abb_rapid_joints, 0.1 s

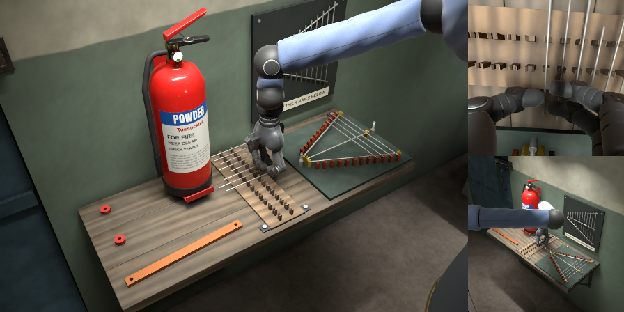R joints 69 76 -90 98 -71 -8 147, 605 -638 40, -1 0 -100, 81 -59 -1, 5, tips 0 -14 159, 15 13 160, -15 13 160. Torso joints 726. Base. Camera 289 333 925, 31 -71 -63, -92 -39 -2
MoveAbsJ [69.2,76.2,-90.4,98.4,-70.5,-8.0,146.9], vmax, fine, tool0;
g_MoveTo 4.8;
Set_thumb [0.0,-14.4,158.8];
Set_index [15.2,12.8,160.0];
Set_middle [-15.2,12.8,160.1];
Set_torso [726.0];
Set_base [0.0,0.0,0.0];

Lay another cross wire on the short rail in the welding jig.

MoveAbsJ [68.9,76.1,-90.5,98.4,-70.2,-8.1,146.8], vmax, fine, tool0;
g_MoveTo 5.1;
Set_thumb [0.0,-14.5,158.7];
Set_index [15.2,13.1,160.2];
Set_middle [-15.2,12.8,160.2];
